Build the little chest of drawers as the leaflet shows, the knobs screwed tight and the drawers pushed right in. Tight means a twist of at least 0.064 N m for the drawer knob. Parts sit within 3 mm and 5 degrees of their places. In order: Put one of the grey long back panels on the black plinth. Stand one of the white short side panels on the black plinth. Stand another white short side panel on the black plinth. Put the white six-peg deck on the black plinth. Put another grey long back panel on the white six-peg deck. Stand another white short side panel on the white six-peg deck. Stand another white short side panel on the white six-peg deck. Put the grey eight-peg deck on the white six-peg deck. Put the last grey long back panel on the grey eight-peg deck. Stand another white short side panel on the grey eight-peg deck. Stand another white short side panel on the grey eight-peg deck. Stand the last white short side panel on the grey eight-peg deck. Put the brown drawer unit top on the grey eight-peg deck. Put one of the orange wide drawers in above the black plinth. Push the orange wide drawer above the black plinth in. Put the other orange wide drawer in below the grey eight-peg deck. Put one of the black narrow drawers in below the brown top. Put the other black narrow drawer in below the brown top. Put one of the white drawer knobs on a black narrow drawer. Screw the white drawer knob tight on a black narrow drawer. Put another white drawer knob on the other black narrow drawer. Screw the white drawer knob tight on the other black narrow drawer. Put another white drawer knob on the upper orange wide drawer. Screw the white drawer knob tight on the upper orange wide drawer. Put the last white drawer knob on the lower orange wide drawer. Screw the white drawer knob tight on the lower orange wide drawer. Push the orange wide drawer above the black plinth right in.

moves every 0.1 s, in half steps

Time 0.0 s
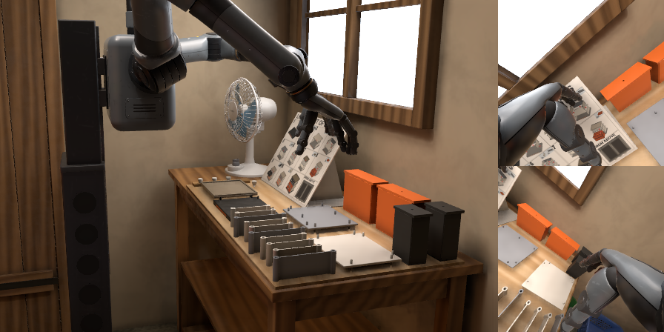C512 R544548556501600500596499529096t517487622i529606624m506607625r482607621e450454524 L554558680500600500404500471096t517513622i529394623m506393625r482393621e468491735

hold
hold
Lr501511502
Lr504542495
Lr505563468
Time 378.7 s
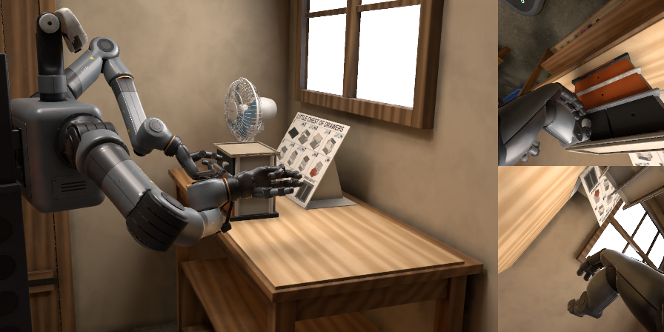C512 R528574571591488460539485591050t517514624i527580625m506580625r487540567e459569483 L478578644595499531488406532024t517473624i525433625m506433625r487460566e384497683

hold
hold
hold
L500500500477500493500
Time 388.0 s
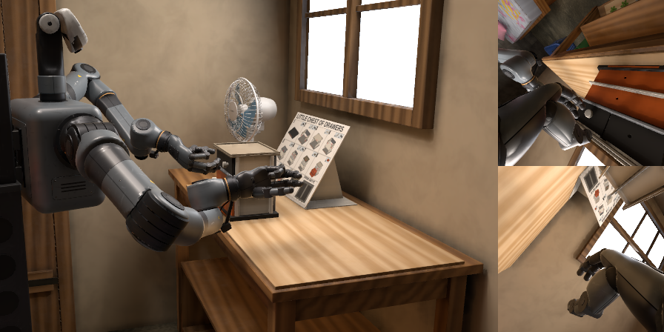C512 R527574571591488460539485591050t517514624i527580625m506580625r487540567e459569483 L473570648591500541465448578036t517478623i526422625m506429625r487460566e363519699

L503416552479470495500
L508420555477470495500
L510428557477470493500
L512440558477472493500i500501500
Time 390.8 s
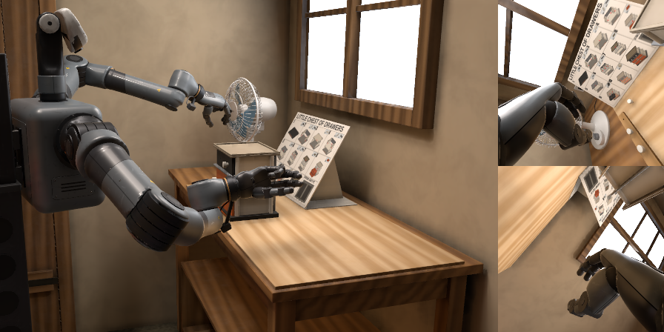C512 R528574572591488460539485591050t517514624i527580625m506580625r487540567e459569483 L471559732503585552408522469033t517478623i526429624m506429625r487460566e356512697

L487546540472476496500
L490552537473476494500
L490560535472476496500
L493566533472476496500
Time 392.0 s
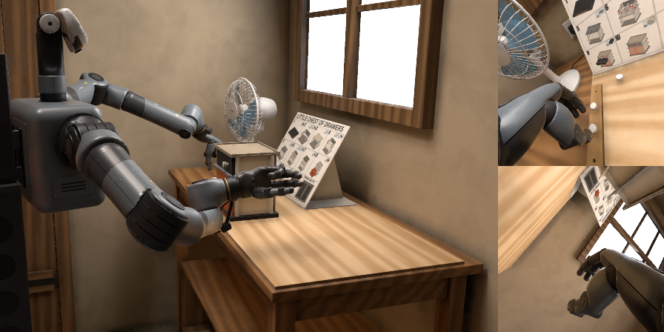C512 R528574572591488460539485591050t517514624i527580625m506580625r487540567e459569483 L467602747498600500434499425032t517478623i526429624m506429625r487460566e369526700

L498512500
hold
hold
L500502500
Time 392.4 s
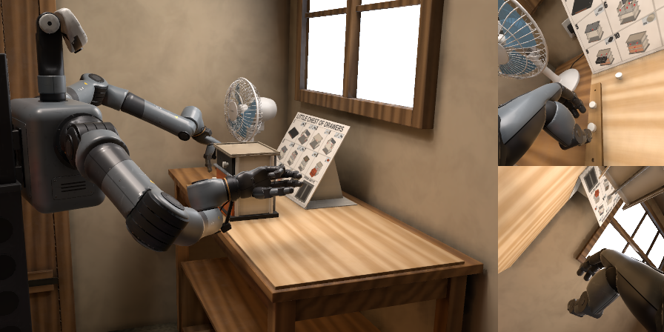C512 R528574572591488460539485591050t517514624i527580625m506580625r487540567e459569483 L467603747499600500434499425032t517478623i526429624m506429625r487460566e369527700

L500512500
L498524500e506502499
L498530500
L500530500
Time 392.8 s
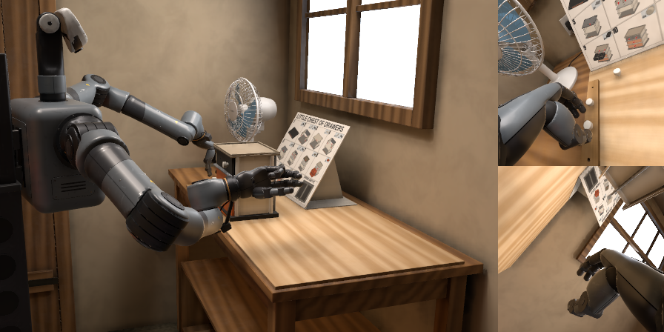C512 R528574572591488460539485591050t517514624i527580625m506580625r487540567e459569483 L467608747499600500434499425032t517478623i526429624m506429625r487460566e370528700

L500532500
L500528498
L500518498
hold
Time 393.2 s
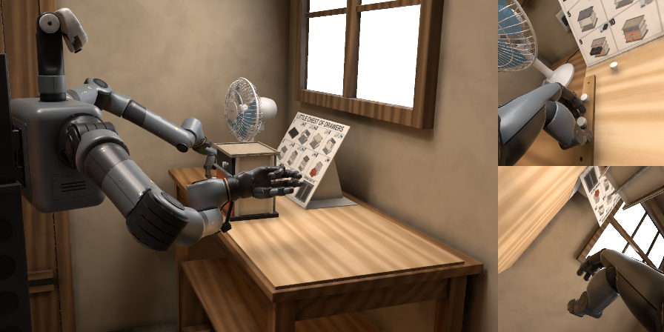C512 R528574572591488460539485591050t517514624i527580625m506580625r487540567e459569483 L467613747499600500434499425032t517478623i526429624m506429625r487460566e371531700

hold
Lt500498500i500502500m500503500
Lt500496500i500504500m500505500
Lm500505500
Lt500496500i500504500m500505500
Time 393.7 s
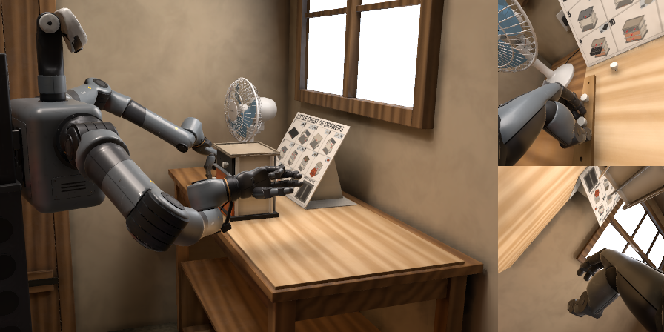C512 R528574572591488460539485591050t517514624i527580625m506580625r487540567e459569483 L467613747499600500434499425025t517475623i525433624m506434625r487460566e371531700

Lt500496500i500504500m500505500
Lt500496500i500504500m500505500
Lt500496500i500504500m500505500
Lt500496500i500504500m500505500
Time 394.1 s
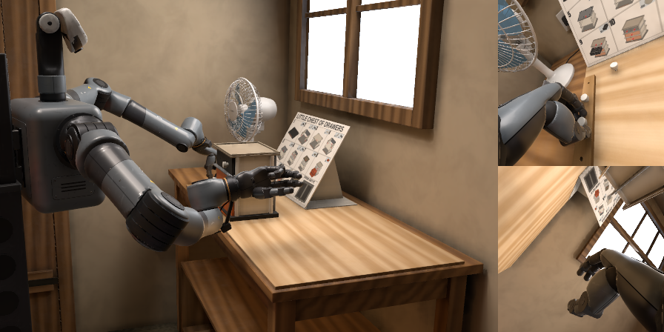C512 R528574572591488460539485591050t517514624i527580625m506580625r487540567e459569483 L467613747499600500434499425016t517471624i525438624m506440625r487460566e371531700

Lt500496500i500504500m500505500
Lt500501500i500505500m500500499
Lt500501500i500505500m500500499
Li500505500
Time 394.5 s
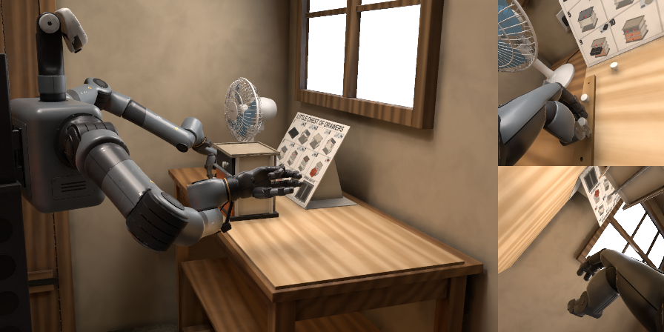C512 R528574572591488460539485591050t517514624i527580625m506580625r487540567e459569483 L467613747499600500434499425014t517472624i524442625m506441624r487460566e371531700

Lt500493498i500501499m500503499
Lt501488497i500502498m500505498r500500497
L498496500t501490498
L496474499502502500500t501490498i500504499r500500497
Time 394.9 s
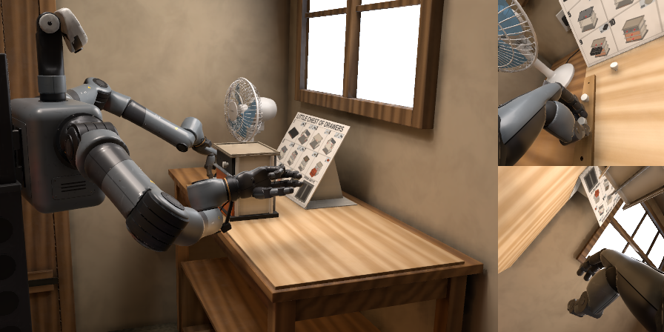C512 R528574572591488460539485591050t517514624i527580625m506580625r487540567e459569483 L467613747498600501434499425011t517469623i525442624m506441624r487459564e371531700

L493454496506504499500t501491498m500505498r500500497
L480460487516510500500
L467476481527514500500m500506498r500500497
L462490479529516498500t501490497i500505498r500500497
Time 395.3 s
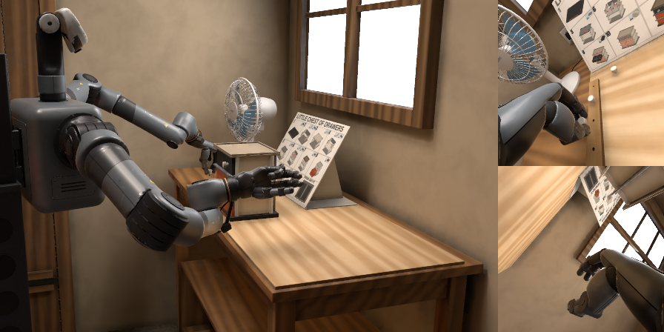C512 R528574571591488460539485591050t517514624i527580625m506580625r487540567e459569483 L462605745500599516428511431011t517469623i524442625m506441625r487459560e363527701

L460498477531518497500t501489497i500506498
L460500475531518497500t501487496m500507497r500499498
L460498475531518497500r500499498e449502497
L460498477531518499500
